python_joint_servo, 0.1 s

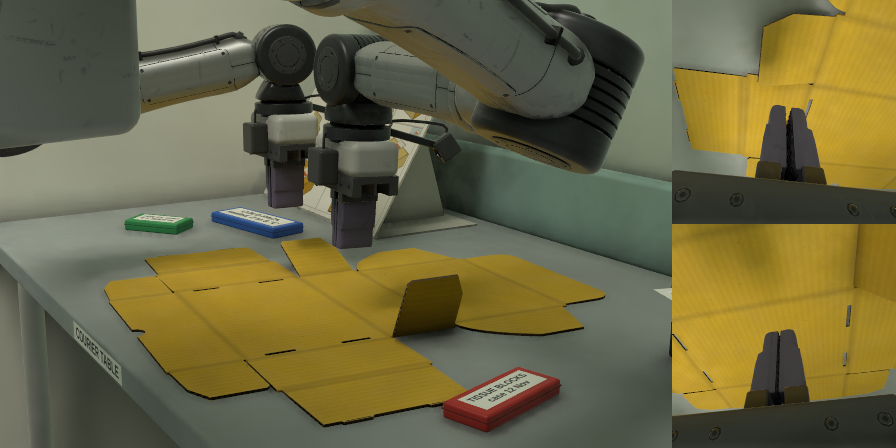R joints 66 5 -82 79 68 -91 94, 506 71 90, -4 1 -100, -37 -93 0, 0. L joints 50 33 -47 83 56 -101 13, 583 251 95, -1 -3 -100, -37 -93 3, 3. Torso joints 358. Base. Camera -244 -599 336, 72 66 -23, 68 -73 0
right.servo_j([1.156, 0.079, -1.425, 1.374, 1.183, -1.589, 1.642])
right.gripper.move(0.000)
left.servo_j([0.871, 0.567, -0.826, 1.452, 0.980, -1.765, 0.224])
left.gripper.move(0.003)
torso.move(0.358)
base.move(0.000, 0.000, 0.000)

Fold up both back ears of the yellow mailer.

right.servo_j([1.119, 0.068, -1.408, 1.260, 1.221, -1.554, 1.539])
right.gripper.move(0.040)
left.servo_j([0.902, 0.518, -0.820, 1.281, 0.994, -1.702, 0.122])
left.gripper.move(0.043)
